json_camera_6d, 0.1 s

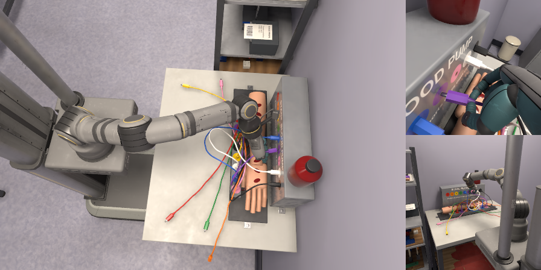R 215 59 971, 49 19 85, -7 98 -18, 0, tips 13 31 90, 16 46 91, 6 38 53. Base. Camera 1901, -1 -35 -94
{"arm": {"position": [0.215, 0.059, 0.971], "rotation": [0.871, -0.031, -0.491, -0.069, 0.980, -0.185], "gripper": 0.000, "thumb": [0.013, 0.031, 0.090], "index": [0.016, 0.046, 0.091], "middle": [0.006, 0.038, 0.053]}, "base": [0.000, 0.000, 0.000]}

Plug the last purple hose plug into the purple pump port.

{"arm": {"position": [0.217, 0.052, 0.972], "rotation": [0.870, -0.031, -0.492, -0.069, 0.980, -0.184], "gripper": 0.000, "thumb": [0.016, 0.040, 0.086], "index": [0.017, 0.038, 0.087], "middle": [0.006, 0.037, 0.054]}, "base": [0.000, 0.000, 0.000]}
